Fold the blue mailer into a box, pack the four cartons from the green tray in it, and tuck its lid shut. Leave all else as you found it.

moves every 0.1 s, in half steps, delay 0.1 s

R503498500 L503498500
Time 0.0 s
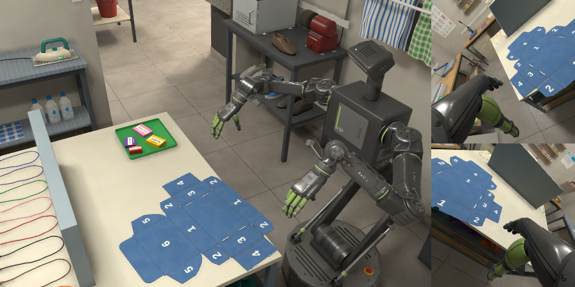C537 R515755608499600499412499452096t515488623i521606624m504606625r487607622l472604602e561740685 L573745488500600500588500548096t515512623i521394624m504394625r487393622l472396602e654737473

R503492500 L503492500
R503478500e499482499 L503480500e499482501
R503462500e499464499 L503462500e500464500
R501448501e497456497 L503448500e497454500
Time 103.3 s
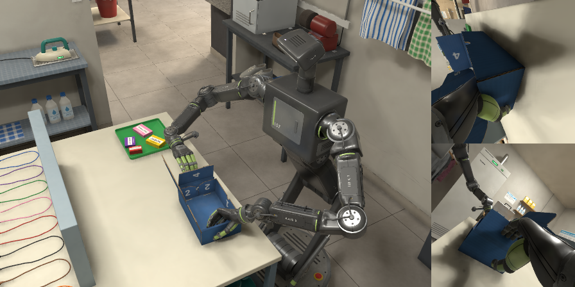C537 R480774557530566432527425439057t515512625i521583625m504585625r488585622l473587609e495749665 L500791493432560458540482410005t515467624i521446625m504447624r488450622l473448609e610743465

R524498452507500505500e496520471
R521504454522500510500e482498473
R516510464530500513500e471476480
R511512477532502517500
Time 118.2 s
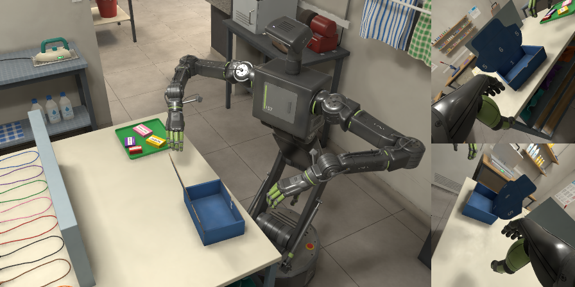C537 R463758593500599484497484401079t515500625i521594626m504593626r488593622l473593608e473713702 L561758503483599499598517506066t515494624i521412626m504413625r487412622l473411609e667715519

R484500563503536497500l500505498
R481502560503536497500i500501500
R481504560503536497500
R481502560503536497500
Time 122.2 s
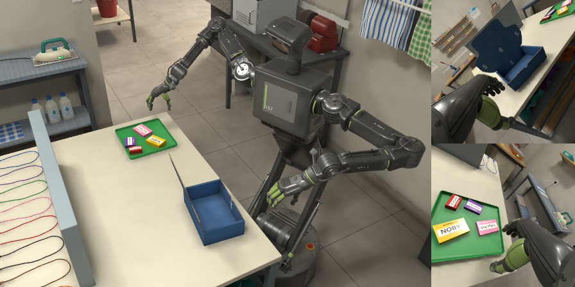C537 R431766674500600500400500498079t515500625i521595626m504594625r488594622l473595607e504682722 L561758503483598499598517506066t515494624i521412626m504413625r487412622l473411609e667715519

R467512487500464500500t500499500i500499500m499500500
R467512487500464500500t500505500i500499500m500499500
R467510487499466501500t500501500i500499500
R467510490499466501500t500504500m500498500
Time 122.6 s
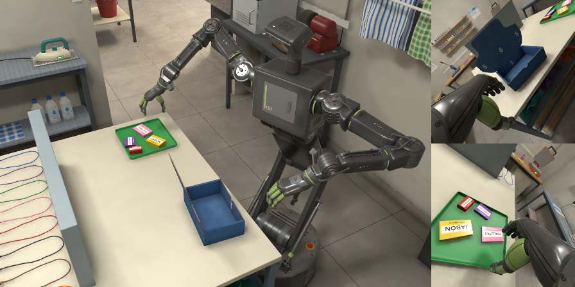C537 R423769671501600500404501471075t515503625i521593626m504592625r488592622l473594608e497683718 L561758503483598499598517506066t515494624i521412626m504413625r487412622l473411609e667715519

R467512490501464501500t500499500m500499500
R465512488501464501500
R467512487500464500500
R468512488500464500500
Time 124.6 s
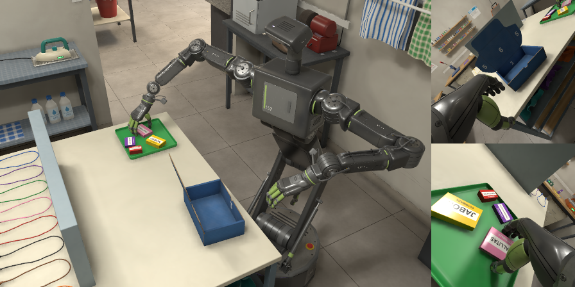C537 R409793666500600500430500429074t515502625i521591626m504591625r488592622l473594608e482705712 L561758503483598499598517506066t515494624i521412626m504413625r487412622l473411609e667715519

hold
Ri500497500m500495500r500495500l500496501
Rt500503500i500497500m500495500r500495500l500494500
Rt500503500i500497500m500495500r500495500
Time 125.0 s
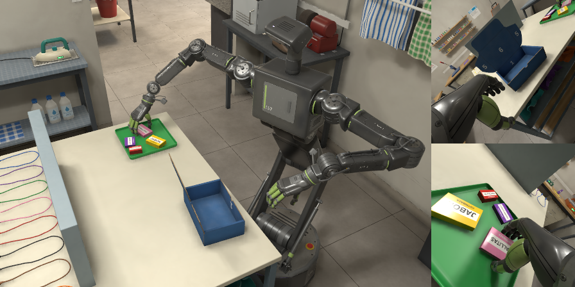C537 R409793666500600500430500429065t515506625i521587626m504584625r488585622l473586609e482705712 L561758503483599499598517506066t515494624i521412626m504413625r487412622l473411609e667715519

Rt500503500i500497500m500495500r500495500l500495500
Rt500503500i500497500m500495500r500495500l500494500
Rt500503500i500497500m500495500r500495500l500494500
Rt500503500i500497500m500495500r500495500l500494500
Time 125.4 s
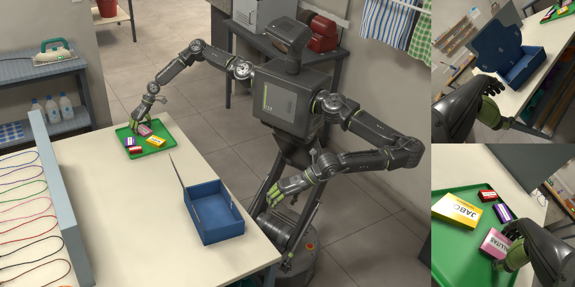C537 R409793666500600500430500429059t515508625i521584626m504580625r488580622l473580609e482705712 L561758503483599499598517506066t515494624i521412626m504413625r487412622l473411609e667715519

Rt500499500i500496500m500499500r500495500l500494500
Ri500496500m500501500r500495500l500494500
Ri500496500r500501500l500495500
Ri500495500l500495500
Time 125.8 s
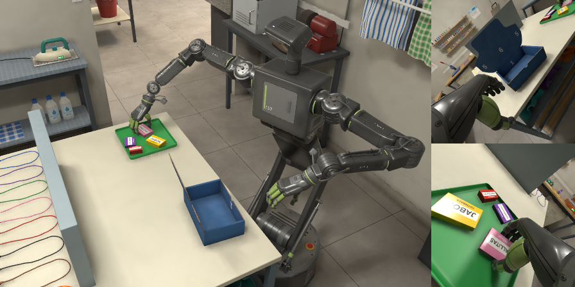C537 R409793666500600500430500429058t515507625i521580626m504579626r488576622l473573609e482705712 L561758503483599499598517506066t515494624i521412626m504413625r487412622l473411609e667715519

Ri500495500r500502500l500495500
Ri500498500l500495500
Rt500505500i500498500m500498500r500499500l500505500
Rt500510499i500496499m500497499
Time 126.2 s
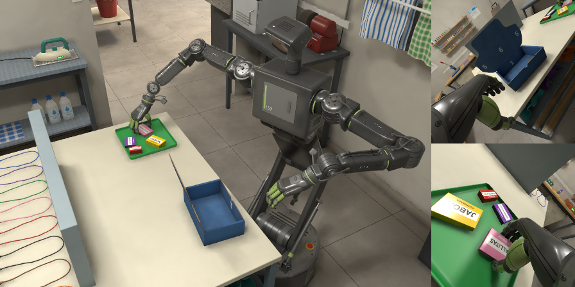C537 R409793666500600500430500429057t515507625i521578626m504580626r488578622l473569609e482705712 L561758503483599499598517506066t515494624i521412626m504413625r487412622l473411609e667715519

Rt501513499i500494499m500496499r500498500
hold
Rt501513500i500490499m500495500l499498500
Rr500498500
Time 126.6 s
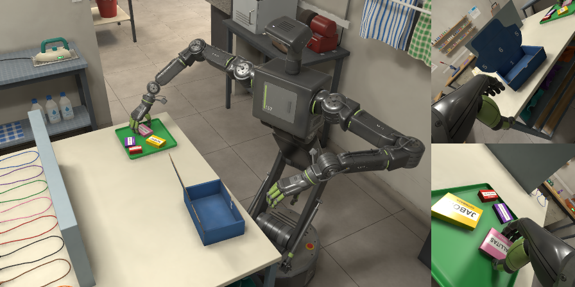C537 R409793666500600500430500429053t515509625i521577626m504577626r488577622l472573609e482705712 L561758503483599499598517506066t515494624i521412626m504413625r487412622l473411609e667715519

Rt500512499
Rt500513499
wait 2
R503474500
R503446497
R512420489500498500500
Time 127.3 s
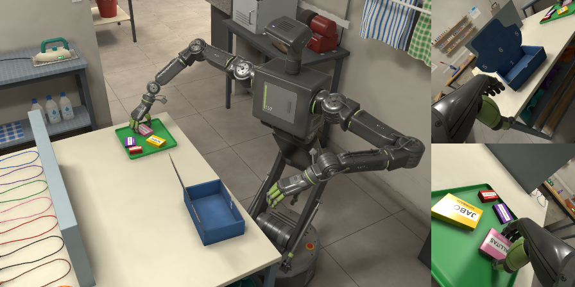C537 R409788666500600500430500429053t515509624i521577626m504577626r488576622l472572609e484703714 L561758503483599499598517506066t515494624i521412626m504413625r487412622l473411609e667715519

R523412474500494500500
R542430451500488500500
R559460428500484500500
R565478417500482500500
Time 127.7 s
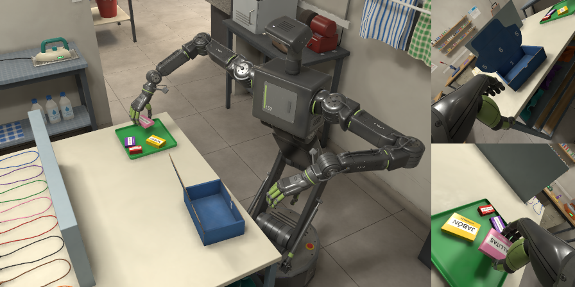C537 R416775659500600500435500424053t515509624i521577626m504577626r488576622l472572609e488697716 L561758503483598499598517506066t515494624i521412626m504413625r487412622l473411609e667715519

R567488416499482499500
R570492416499482499500
R570492416500480500500
R568490415500480500500
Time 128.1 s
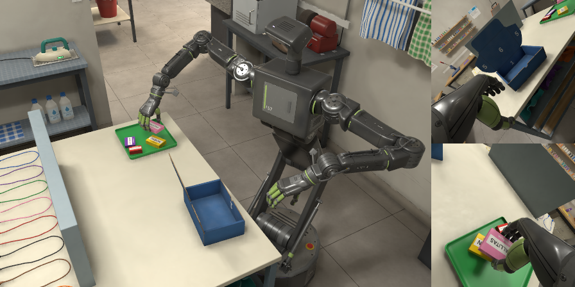C537 R432772638500600500447500415053t515509624i521577626m504577626r488576622l472572609e487697715 L561758503483599499598517506066t515494624i521412626m504413625r487412622l473411609e667715519

R567490416499482499500
R568492417499482499500
R568492417500480500500
R570490416500480500500
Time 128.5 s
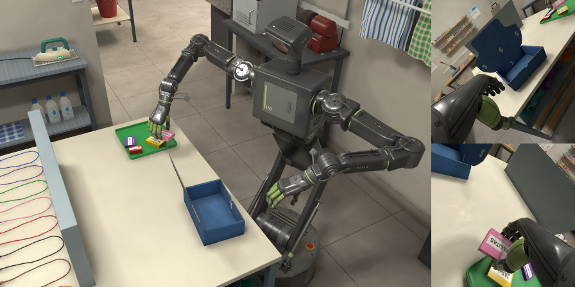C537 R447770620500600500460500408053t515509624i521577626m504577626r488576622l472572609e481702711 L561758503483598499598517506066t515494624i521412626m504413625r487412622l473411609e667715519

R568490417499482499500
R568492417499482499500
R568492417500480500500
R568490417500480500500e458558433
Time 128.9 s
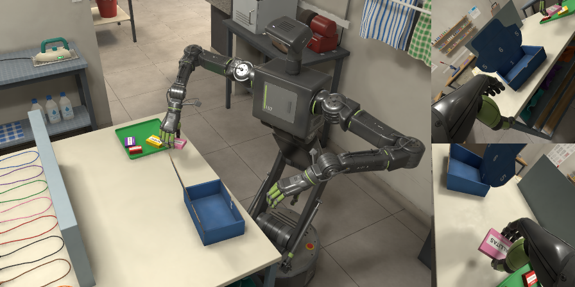C537 R460769604500600500472500404053t515509624i521577626m504577626r488576622l472572609e472715700 L561758503483599499598517506066t515494624i521412626m504413625r487412622l473411609e667715519

R568490417497482500500
R567490416499482501500
R564492416500480500500
R559494413500480500500
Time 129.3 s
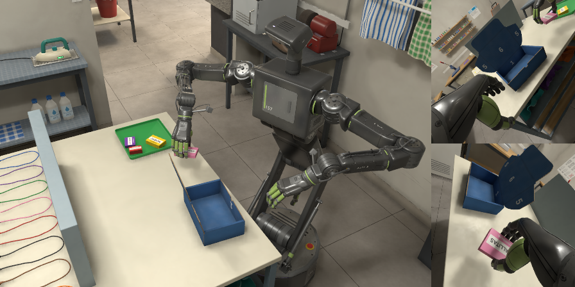C537 R476767583500600500488500401053t515509624i521577626m504577626r488576622l472572609e464727681 L561758503483599499598517506066t515494624i521412626m504413625r487412622l473411609e667715519

R553496409500480500500
R546496405500480500500e488528387
R541496402499480499500
R538496402497480500500
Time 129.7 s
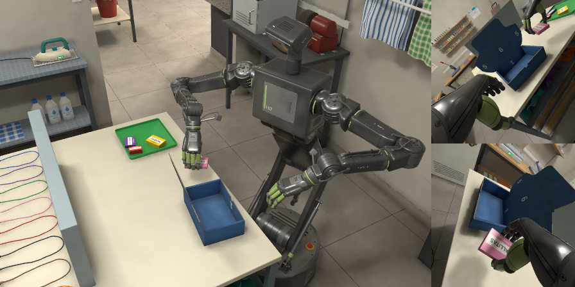C537 R485767564500600501501501400053t515509624i521577626m504577626r488576622l472572609e462734657 L561758503483599499598517506066t515494624i521412626m504413625r487412622l473411609e667715519

R538498402497480500500
R537498403499480501500
R535496401499480501500
R535498401499480501500
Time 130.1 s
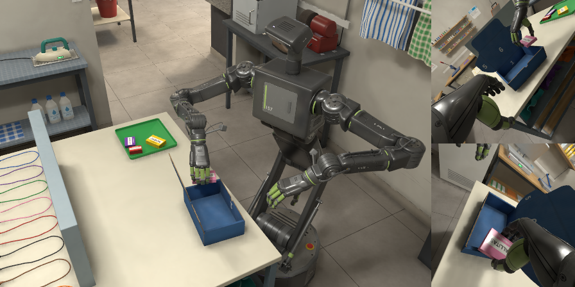C537 R494766539500600500518500402053t515509624i521577626m504577626r488576622l472572609e466736633 L561758503483598499598517506066t515494624i521412626m504413625r487412622l473411609e667715519

R537498403497482500500
R537498403499482499500
R533502408497482500500
R523516436497486500500
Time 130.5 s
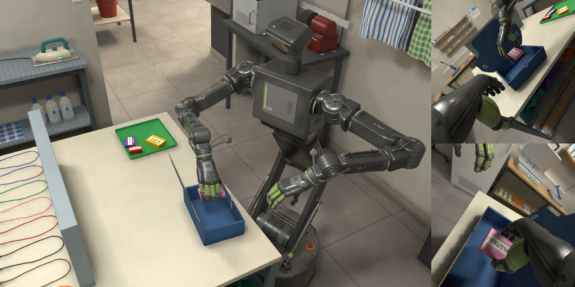C537 R501767520500600501531500405053t515509624i521577626m504577626r488576622l472572609e475734612 L561758503483598499598517506066t515494624i521412626m504413625r487412622l473411609e667715519

R512526465499492501500
R502518490
R499504501
hold
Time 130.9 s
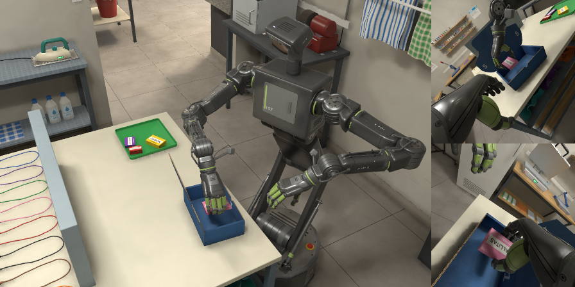C537 R503771512500600500536500407053t515509624i521577626m504577626r488576622l472572609e479735608 L561758503483598499598517506066t515494624i521412626m504413625r487412622l473411609e667715519

hold
hold
hold
hold
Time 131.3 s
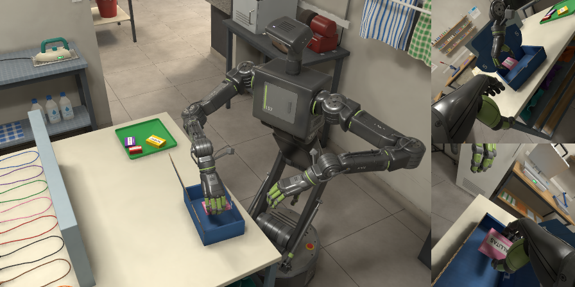C537 R503771512500600500536500407053t515509624i521577626m504577626r488576622l472572609e479735608 L561758503483598499598517505066t515494624i521412626m504413625r487412622l473411609e667715519

R500496506
hold
hold
R500498503
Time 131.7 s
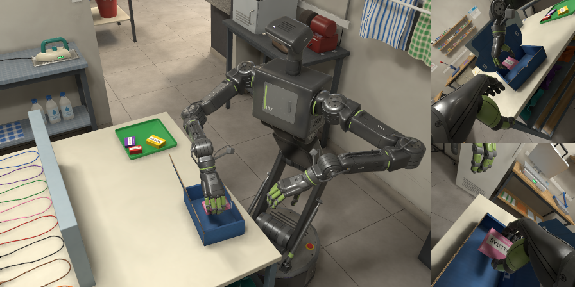C537 R503771513500600500536500407053t515509624i521577626m504577626r488576622l472572609e479735608 L561758503483598499598517506066t515494624i521412626m504413625r487412622l473411609e667715519

hold
R499506501
R496520501
R494542500e506512500
R496564501
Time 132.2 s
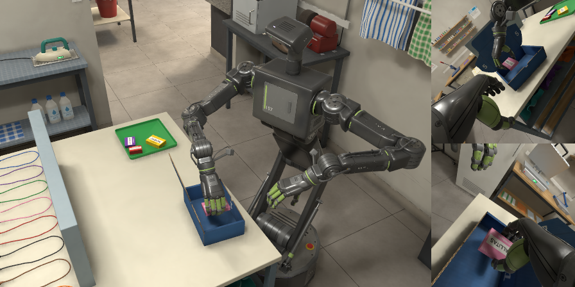C537 R502776512500600500536500407053t515509624i521577626m504577626r488576622l472572609e479737608 L561758503483598499598517506066t515494624i521412626m504413625r487412622l473411609e667715519

R497574503
R500570503
R500554503
R501534504
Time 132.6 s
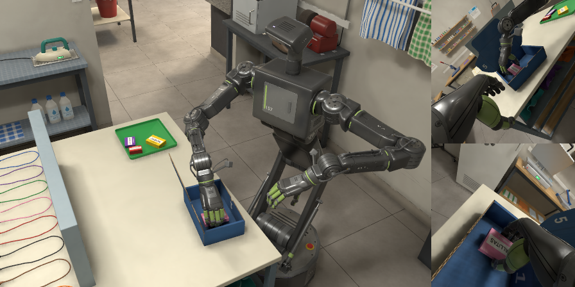C537 R502790512500600500536500407053t515509624i521577626m504577626r488576622l472572609e482744609 L561758503483598499598517506066t515494624i521412626m504413625r487412622l473411609e667715519

R501518504t501507500i500496500m500498500
Rt499500500i500499500m500499500r500500501
R500502503t500498500i500503500m500503500r500503500l500502500
R500502503501500499500t500496500i500505500m500505500r500505500l500505500
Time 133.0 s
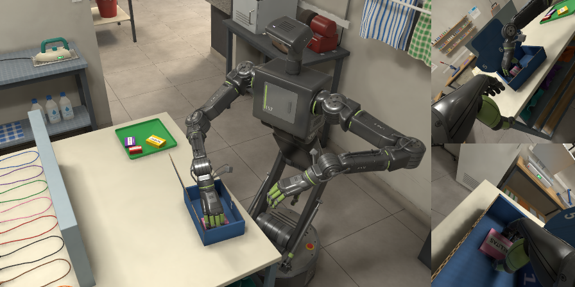C537 R502793512500600499536499407055t515507624i521577626m504577626r488577622l472572609e483745609 L561758503483598499598517506066t515494624i521412626m504413625r487412622l473411609e667715519

Rt500494500i500513500m500512500r500512499l500514500
R500502503i500514500m500513500l500516500
Rt500499500i500513499m500512500
Rt500504500i500508499m500509500r500502500
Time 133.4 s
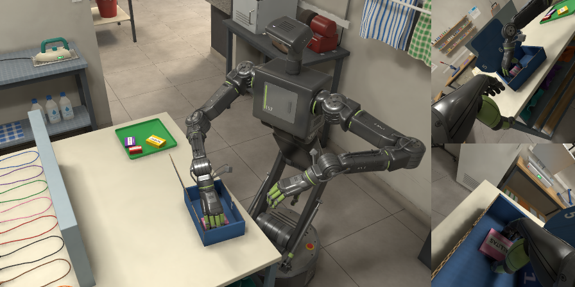C537 R502793512500600500536499407071t515501625i521589626m504586625r488588622l472589609e483745609 L561758503483598499598517506066t515494624i521412626m504413625r487412622l473411609e667715519

Rt500504500i500500499m500507500
Ri500496500
hold
R500498503t500504500i500497501m500500501
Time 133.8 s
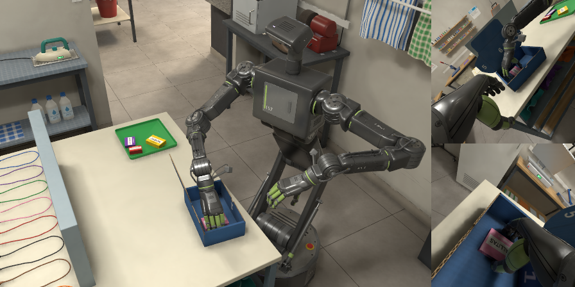C537 R502793512500600500536499407070t515505624i521590625m504591625r487589622l472590609e483745609 L561758503483598499598517506066t515494624i521412626m504413625r487412622l473411609e667715519

R500482503t500508500i500496501m500496501
R500456503t500512500i500494501m500494501
R498426504t500497500i500500499m500497500
R498404510i500502500
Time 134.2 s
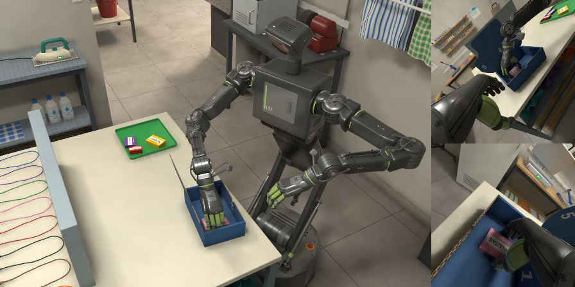C537 R502787512500600500536500407057t515514625i521585626m504587626r487589622l472590609e481741609 L561758503483598499598517506066t515494624i521412626m504413625r487412622l473411609e667715519

R490404528500504500500t500489500i500506500m500504500r500503500l500503499e468458512
R478424557500510500500m500504500e455470543
R470452583500514500500i500503500e449488569
R465476599500514500500
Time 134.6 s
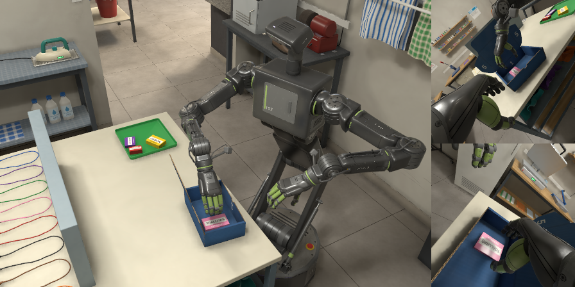C537 R498769523500600499530499404072t515503625i521590626m504591625r487591622l472593608e472735618 L561758503483598499598517506066t515494624i521412626m504413625r487412622l473411609e667715519

R463492606501516499500
R464496604501516499500
R464498604501516499500
R463496606501516499500
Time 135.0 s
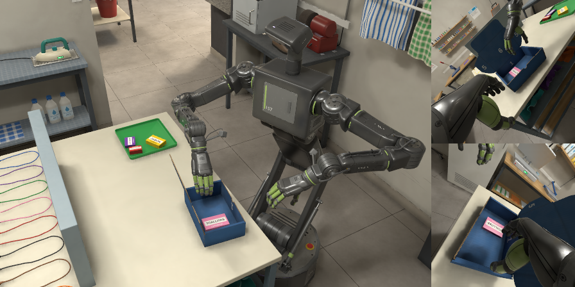C537 R490767545500600499518499402073t515503625i521591626m504591625r487592622l472593608e464736640 L561758503483598499598517505066t515494624i521412626m504413625r487412622l473411609e667715519

R463496606501516499500
R463496606501518501500
R462498604501518501500
R458498602501518499500
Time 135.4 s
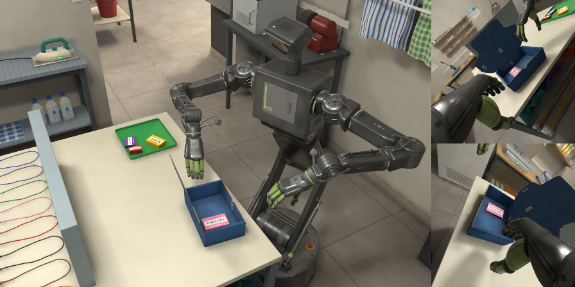C537 R483767565499600499506500400073t515503625i521591626m504591625r487592622l472593608e462733665 L561758503483598499598517506066t515494624i521412626m504413625r487412622l473411609e667715519

R452500599501518499500
R447504596501518499500
R440506592500520500500
R436508587500522500500
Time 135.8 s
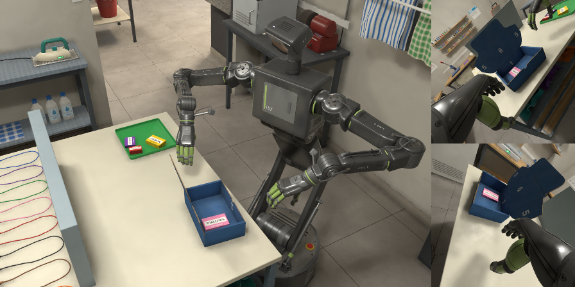C537 R470768588500600500490500400073t515503625i521591626m504591625r487592622l472593608e467724689 L561758503483598499598517506066t515494624i521412626m504413625r487412622l473411609e667715519

R436508587500522500500
R434508586501520501500
R433508587501522501500
R434510586500522500500
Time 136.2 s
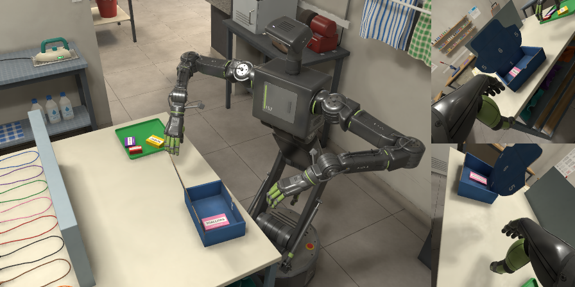C537 R456770607500600500474500403073t515503625i521591626m504591625r487592622l472593608e475711704 L561758503483598499598517506066t515494624i521412626m504413625r487412622l473411609e667715519

R434510588500522500500
R434508588500522500500e535458533
R436508587500522500500
R434508586501522501500
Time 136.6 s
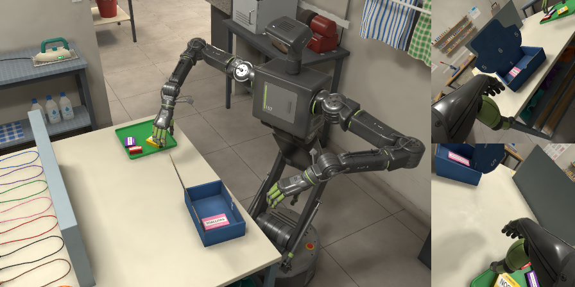C537 R443772624500600499460499408073t515503625i521591626m504591625r487592622l472593608e483701712 L561758503483598499598517506066t515494624i521412626m504413625r487412622l473411609e667715519

R439510582503520500500
R445508573500518500500
R460504552500512500500
R483500523501506501500
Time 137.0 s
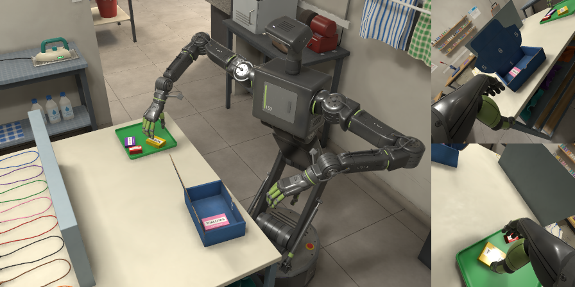C537 R429775641500600499447500415073t515503625i521591626m504591625r487592622l472593608e486697715 L561758503483598499598517505066t515494624i521412626m504413625r487412622l473411609e667715519

hold
hold
hold
hold
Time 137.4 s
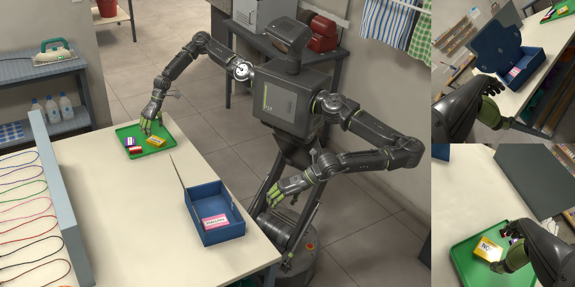C537 R429775642500600500446500416073t515503625i521591626m504591625r487592622l472593608e486697715 L561758503483598499598517506066t515494624i521412626m504413625r487412622l473411609e667715519

hold
R503498497
hold
hold
hold
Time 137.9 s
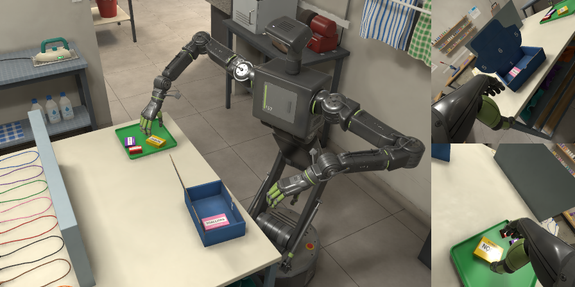C537 R429775641500600500446500416073t515503625i521591626m504591625r487592622l472593608e486697715 L561758503483598499598517506066t515494624i521412626m504413625r487412622l473411609e667715519

R504522502
R506548500
R504562499
R503562500
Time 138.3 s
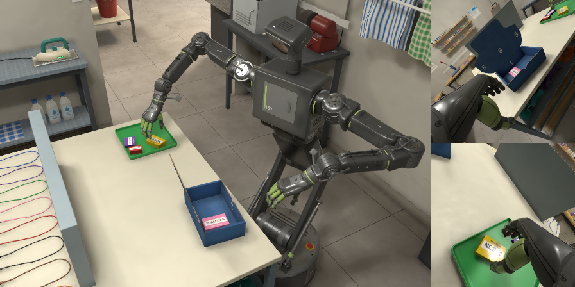C537 R430782641500600500446500416073t515503625i521591626m504591625r487592622l472593608e484699713 L561758503483598499598517506066t515494624i521412626m504413625r487412622l473411609e667715519

R503554500
R503540500
R501520501
R501504501
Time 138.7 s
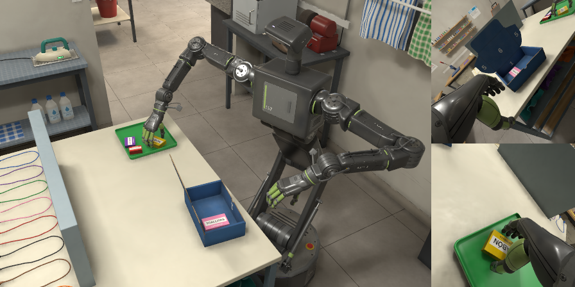C537 R430793641500600500446500416073t515503625i521591626m504591625r487592622l472593608e481703711 L561758503483599499598517506066t515494624i521412626m504413625r487412622l473411609e667715519

hold
R503498500t500504500i500497500m500495500r500495500l500495501
hold
Ri500497500m500495500r500495500l500494501
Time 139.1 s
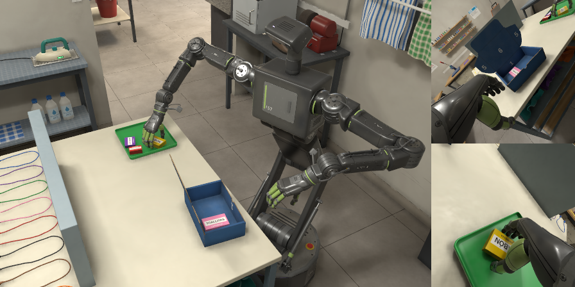C537 R430793641500600500446500416070t515505625i521590626m504589625r487589622l472590609e481703711 L561758503483598499598517506066t515494624i521412626m504413625r487412622l473411609e667715519

Rt500504500i500497500m500495500r500495500l500494500
Ri500496500m500495500r500495500l500494500
Rt500503500m500495500r500495500l500495500
Rt500503500i500496500m500495500r500495500l500494500
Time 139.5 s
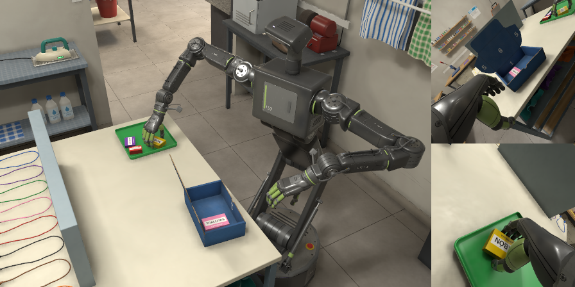C537 R430793641500600500446500416060t515509625i521586626m504583625r488583622l472582609e481703711 L561758503483598499598517506066t515494624i521412626m504413625r487412622l473411609e667715519

Rt500504500i500496500m500495500r500495500l500494500
Ri500496500m500495500r500495500l500495500
Rt500499500i500496500m500499500r500495500l500494500
Ri500495500r500498500l500494500
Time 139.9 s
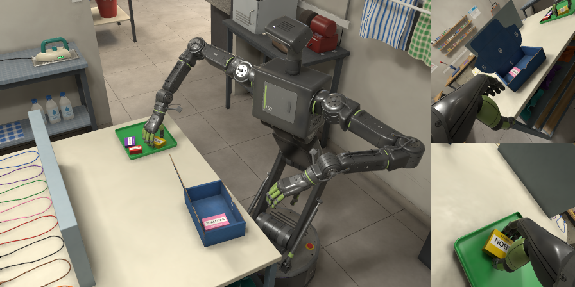C537 R430793641500600500446500416054t516511625i521581626m504578626r487578622l472576609e481703711 L561758503483598499598517506066t515494624i521412626m504413625r487412622l473411609e667715519

Ri500495500r500501500l500495500
Ri500495500l500501500
Rt499502500i500499500m500499500r500499500
Rt500508499i500498499m500498499r500499500
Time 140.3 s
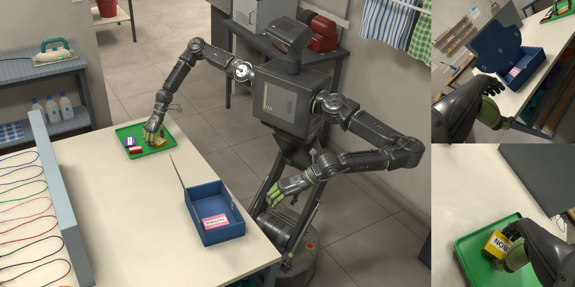C537 R430793641500600500446500416054t516508625i521577626m504578626r487578622l472573609e481703711 L561758503483598499598517506066t515494624i521412626m504413625r487412622l473411609e667715519

Rt500513499i500496499m500497499
Rt501513499i500494499m500497499r500498500
Ri500493499l500499500
Rt500512499i500491499m500495499
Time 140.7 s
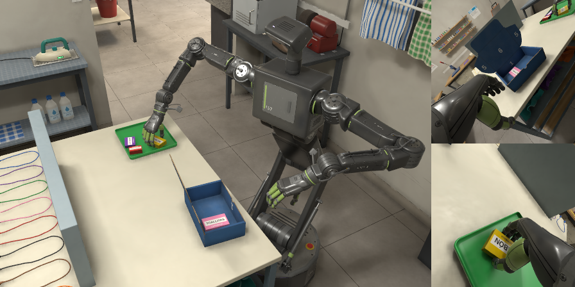C537 R430793641500600500446500416051t516511624i521577625m504577625r487576622l472574609e481703711 L561758503483599499598517506066t515494624i521412626m504413625r487412622l473411609e667715519

hold
Rr500498499
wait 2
R503476500
R503450497
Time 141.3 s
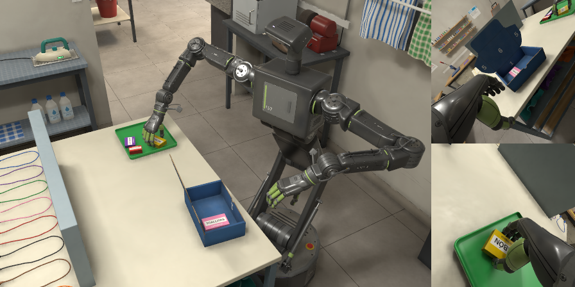C537 R430792641500600500446500416051t516511624i521577625m504576625r487575621l472573609e482702711 L561758503483599499598517506066t515494624i521412626m504413625r487412622l473411609e667715519

R508424491500498500500
R518412478500496500500
R536426457500490500500
R552454435500484500500
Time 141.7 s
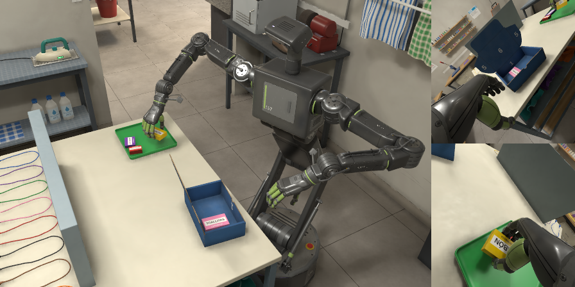C537 R434776636500600500450500414051t516511624i521576625m504576625r487575621l472573609e485697714 L561758503483598499598517506066t515494624i521412626m504413625r487412622l473411609e667715519

R560474423500480500500
R563484420500480500500
R564490419499480499500
R565490417499480499500
